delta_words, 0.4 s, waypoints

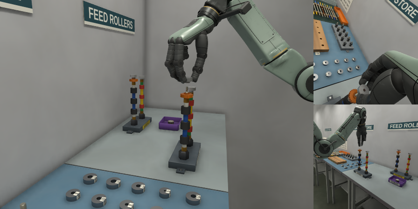R 87 66 622, 0 100 0, -93 0 -37, 19, tips 20 35 149, 31 74 150, 8 73 149, -13 51 68. Base. Camera 338, 0 23 97, 100 -2 0

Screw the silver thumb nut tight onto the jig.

R down 15 tipaway 0 close 15t501517496i499492497m500492497r500500500 B500500500
